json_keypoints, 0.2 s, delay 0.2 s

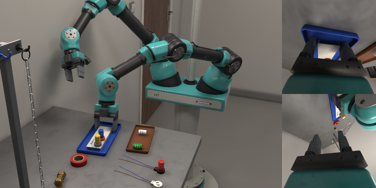R 702 -376 1060, 50 40 -77, -12 91 40, 50. L 749 -206 870, 18 3 -98, -15 99 0, 70. Camera 1857 362 1574, -86 -32 -40, -35 94 2
{"right": {"points": [642.1, -424.2, 1152.7, 705.8, -407.6, 1046.5, 697.7, -344.2, 1074.3]}, "left": {"points": [728.0, -209.3, 987.9, 742.4, -161.7, 869.9, 755.9, -250.2, 869.8]}}

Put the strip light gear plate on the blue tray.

{"right": {"points": [642.0, -424.2, 1152.7, 705.7, -407.6, 1046.5, 697.6, -344.3, 1074.3]}, "left": {"points": [724.9, -202.6, 1019.1, 738.0, -152.1, 901.0, 752.4, -246.6, 900.8]}}
